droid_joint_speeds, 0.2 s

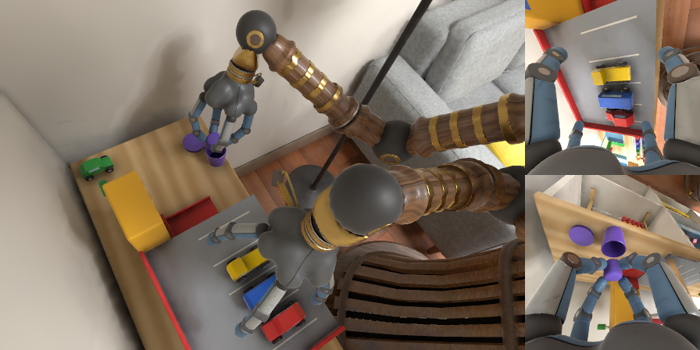R joints 13 28 -7 94 30 -109 -104, 753 -215 836, 20 40 -90, -37 88 31, 38, tips 0 -28 177, 28 0 178, 0 30 178, -29 0 178. L joints -86 58 80 128 -69 -98 46, 557 89 956, 26 18 -95, -14 -97 -22, 195, tips 0 110 179, 110 0 179, 0 -110 179, -110 0 179. Torso joints 310. Camera 601 217 1569, 1 -45 -89, -96 -24 11

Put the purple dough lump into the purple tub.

[0.03, -0.03, 0.01, 0.05, 0.00, -0.03, -0.02, 0.88, 0.000, 0.000, 0.000, 0.000, 0.000, 0.000, 0.000, 0.000, 0.000, 0.000, 0.000, 0.000, 0.00, 0.00, 0.00, 0.00, 0.00, 0.00, 0.00, 0.00, 0.000, 0.000, 0.000, 0.000, 0.000, 0.000, 0.000, 0.000, 0.000, 0.000, 0.000, 0.000, 0.000]
